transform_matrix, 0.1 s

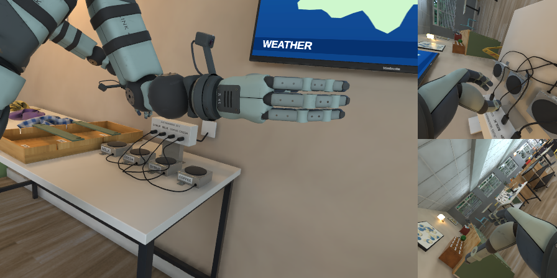R 391 -474 1200, 77 -63 13, -63 -77 0, 81, tips 13 -10 103, 18 89 104, 3 90 105, -11 90 102. L 579 213 1042, 39 6 -92, -16 99 -1, 33, tips 13 -17 105, 20 -62 105, 5 -62 105, -8 -34 55. Base. Camera 91 -586 1192, 72 65 -23, 69 -72 13
right matrix: -0.101 -0.634 0.767 0.391 0.085 -0.774 -0.628 -0.474 0.991 0.002 0.132 1.200; gripper: 0.081; thumb: 0.013 -0.010 0.103; index: 0.018 0.089 0.104; middle: 0.003 0.090 0.105; ring: -0.011 0.090 0.102
left matrix: -0.906 -0.161 0.391 0.579 -0.150 0.987 0.058 0.213 -0.396 -0.006 -0.918 1.042; gripper: 0.033; thumb: 0.013 -0.017 0.105; index: 0.020 -0.062 0.105; middle: 0.005 -0.062 0.105; ring: -0.008 -0.034 0.055
base: 0.000 0.000 0.000

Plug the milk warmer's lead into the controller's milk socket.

right matrix: -0.102 -0.634 0.767 0.391 0.085 -0.774 -0.628 -0.474 0.991 0.001 0.132 1.200
left matrix: -0.908 -0.156 0.389 0.570 -0.146 0.988 0.056 0.210 -0.393 -0.006 -0.920 1.046; thumb: 0.012 -0.017 0.105; middle: 0.005 -0.063 0.105
